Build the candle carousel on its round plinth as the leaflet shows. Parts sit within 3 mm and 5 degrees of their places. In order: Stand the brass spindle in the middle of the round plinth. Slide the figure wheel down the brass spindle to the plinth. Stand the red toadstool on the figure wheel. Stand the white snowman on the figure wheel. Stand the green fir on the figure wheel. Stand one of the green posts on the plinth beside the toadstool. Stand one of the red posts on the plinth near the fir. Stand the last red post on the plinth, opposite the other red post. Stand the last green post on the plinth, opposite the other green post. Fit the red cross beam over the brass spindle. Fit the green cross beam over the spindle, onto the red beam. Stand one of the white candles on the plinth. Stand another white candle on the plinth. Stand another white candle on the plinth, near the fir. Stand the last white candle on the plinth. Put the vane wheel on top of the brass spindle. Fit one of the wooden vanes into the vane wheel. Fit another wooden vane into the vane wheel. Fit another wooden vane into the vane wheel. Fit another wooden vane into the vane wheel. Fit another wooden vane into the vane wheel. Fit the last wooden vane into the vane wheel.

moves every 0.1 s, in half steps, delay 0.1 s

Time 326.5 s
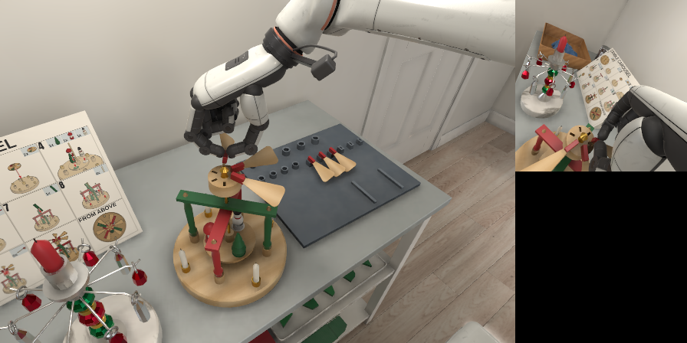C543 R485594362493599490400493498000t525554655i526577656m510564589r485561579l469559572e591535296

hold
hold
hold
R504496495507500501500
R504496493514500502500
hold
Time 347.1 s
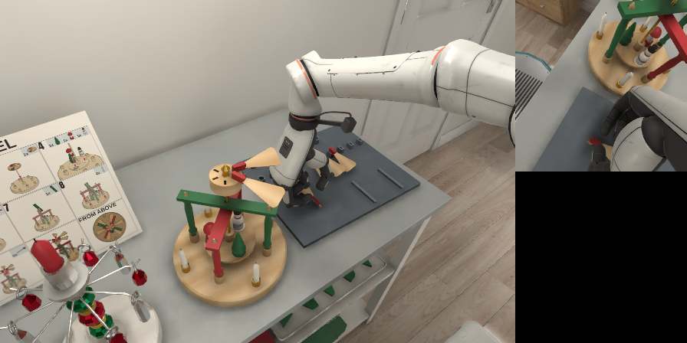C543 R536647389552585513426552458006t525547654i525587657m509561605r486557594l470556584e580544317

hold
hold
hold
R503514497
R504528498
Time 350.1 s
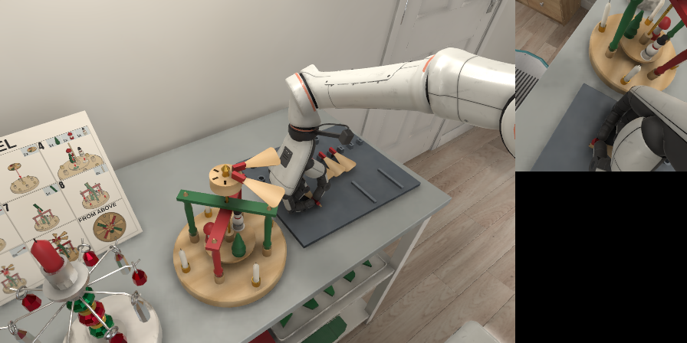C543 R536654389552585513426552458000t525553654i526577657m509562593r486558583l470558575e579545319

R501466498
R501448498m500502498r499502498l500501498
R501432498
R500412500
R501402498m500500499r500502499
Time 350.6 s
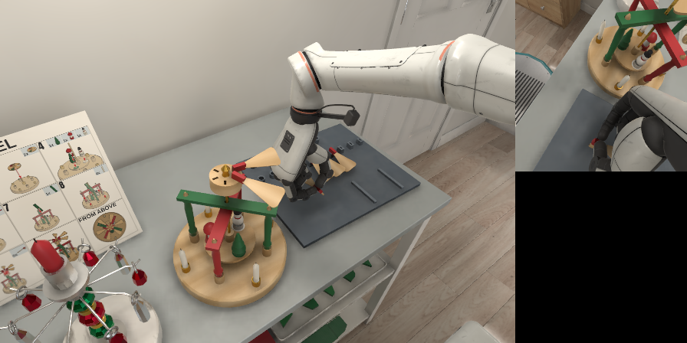C543 R536638388551585514426552458000t525553654i526577657m509564590r486560580l469559572e581542315

R501394498
R501394498
R495394496497504500500
R486400491495506503500
R469404484492512506500
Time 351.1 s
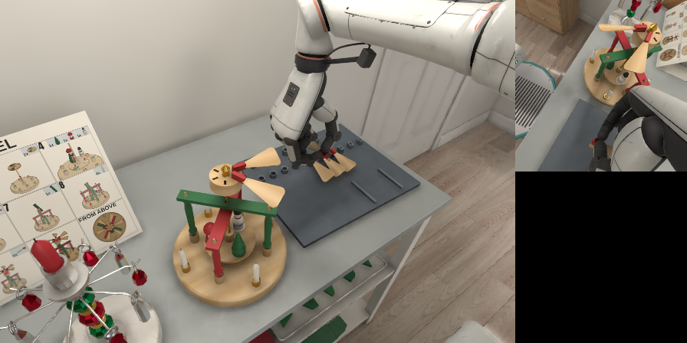C543 R534609387549586512423549459000t525553654i526577657m509564589r486561579l469559572e583541312

R455414479490518512500
R442424470487522518500
R437436466488524521500
R433450462486524523500
R433462462488524524500
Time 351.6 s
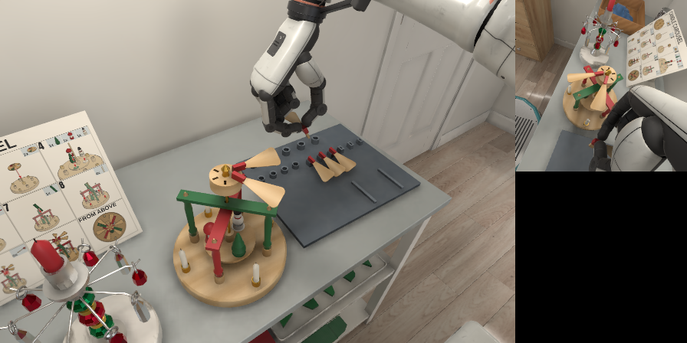C543 R518591379535594494410532471000t525553654i526577657m509564589r486561579l469559572e582542314

R433470462490526525500
R434478461491526526500
R434486461494526529500
R434494461494526529500
R434506461496526530500
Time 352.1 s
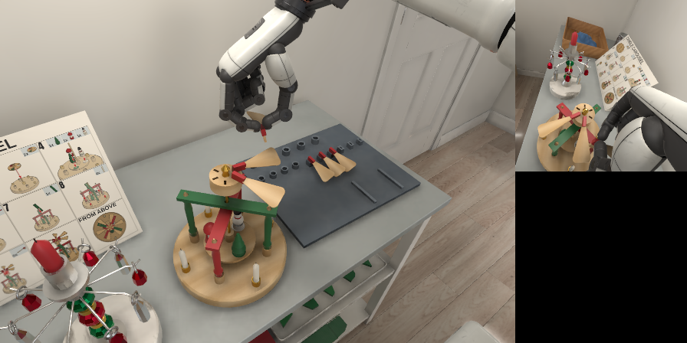C543 R498586368509598481401508492000t525553654i526577657m509564589r486561579l469559572e585538306

R440518463497524529500
R456528471498518522500
R476534482498512514500
R491524492501506508500
hold
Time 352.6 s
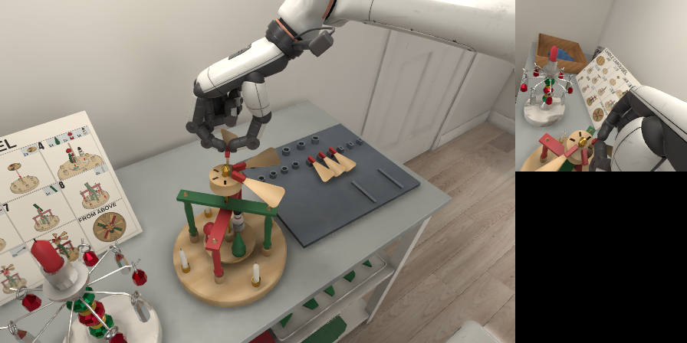C543 R486593361492597479400493505000t525553654i526577657m509564589r486561579l469559572e590535298

R501498498
hold
hold
R503502500504502501500
R503506500506504502500
R501506498
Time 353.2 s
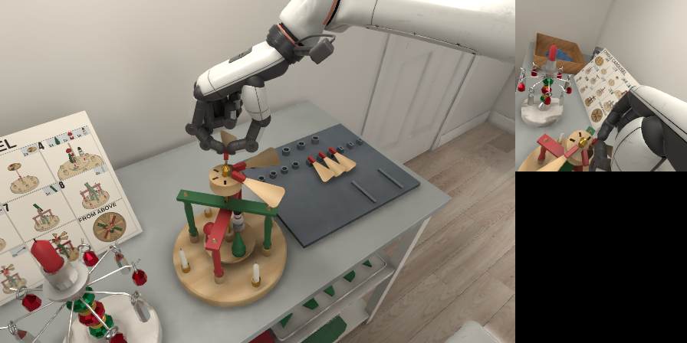C543 R486593362490598481401491506000t525553654i526577657m509564589r486561579l469559572e591535296

R500504500
hold
R502502501
R500502503
R500502503503500500500
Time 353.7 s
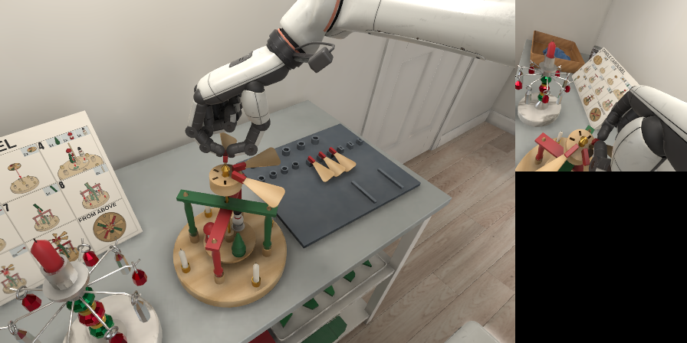C543 R485594362490598482401491507000t525553654i526577657m509564589r486561579l469559572e591535297

R503500497508500499500
R504500493514500502500
R503498490520500501500
R503502490520500501500
R504504493517502501500
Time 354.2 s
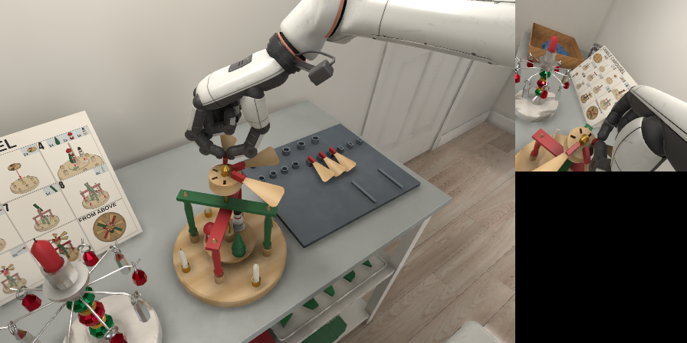C543 R485595362490599494401490506000t525553654i526577657m509564589r486561579l469559572e595533291

R504506495510502501500
R503506497506500499500
R501508498
hold
hold
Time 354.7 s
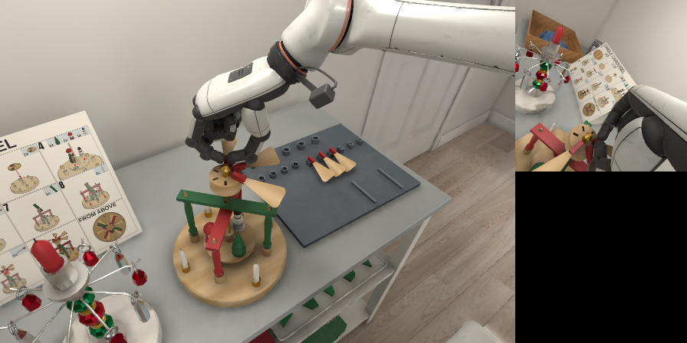C543 R485597361490599501401490506000t525553654i526577657m509564589r486561579l469559572e596533289

hold
hold
hold
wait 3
R503498500500514500500
R504498501500528500500
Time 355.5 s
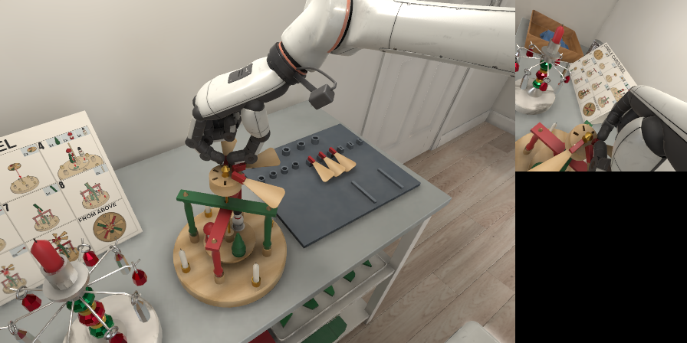C543 R485597361490599501401490510000t525553654i526577657m509564589r486561579l469559572e597533288

R506498499502534501500
R508498499502536501500
R511498496500538500500
R511498496501538498500
R509498495503536500500
